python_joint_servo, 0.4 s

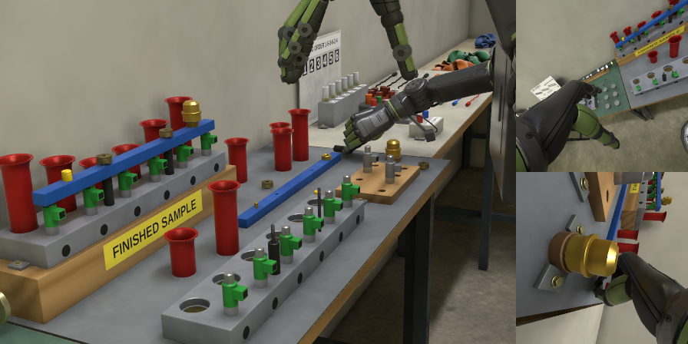R joints 128 109 -144 80 142 -34 -139, 399 -630 19, 64 -40 -66, 53 85 0, 4, tips 15 33 124, 16 59 125, 7 45 63, -10 41 57, -22 41 52. L joints 125 86 -60 118 104 -114 35, 280 381 397, 0 0 -100, -100 0 0, 96, tips 15 12 123, 21 -106 124, 4 -106 125, -13 -107 122, -28 -104 102. Torso joints 416. Base. Camera 197 1100 519, 24 -92 -30, -97 -24 -4
right.servo_j([2.236, 1.896, -2.512, 1.393, 2.482, -0.587, -2.418])
right.gripper.move(0.004)
right.move_thumb(0.015, 0.033, 0.124)
right.move_index(0.016, 0.059, 0.125)
right.move_middle(0.007, 0.045, 0.063)
right.move_ring(-0.010, 0.041, 0.057)
right.move_little(-0.022, 0.041, 0.052)
left.servo_j([2.178, 1.496, -1.056, 2.061, 1.808, -1.990, 0.616])
left.gripper.move(0.096)
left.move_thumb(0.015, 0.012, 0.123)
left.move_index(0.021, -0.106, 0.124)
left.move_middle(0.004, -0.106, 0.125)
left.move_ring(-0.013, -0.107, 0.122)
left.move_little(-0.028, -0.104, 0.102)
torso.move(0.416)
base.move(0.000, 0.000, 0.000)

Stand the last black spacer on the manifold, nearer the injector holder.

right.servo_j([1.757, 1.889, -2.064, 1.745, 2.152, -0.427, -1.860])
right.gripper.move(0.000)
right.move_thumb(0.017, 0.045, 0.121)
right.move_index(0.018, 0.049, 0.122)
right.move_ring(-0.010, 0.042, 0.056)
right.move_little(-0.022, 0.042, 0.051)
